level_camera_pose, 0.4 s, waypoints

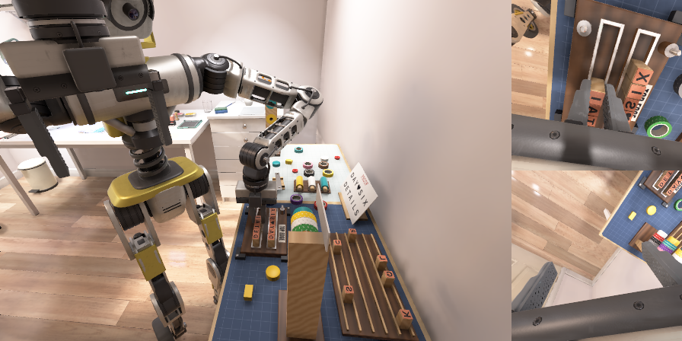R -180 116 267, 0 100 0, 78 0 63, 110. L -18 476 526, 0 100 0, 99 0 -11, 17. Base. Camera 526, -3 51 86, 100 5 0
R455529317500600500578500563110 L496619382500600500599500489017 B500500500

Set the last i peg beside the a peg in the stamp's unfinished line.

L496619381500600500599500489000
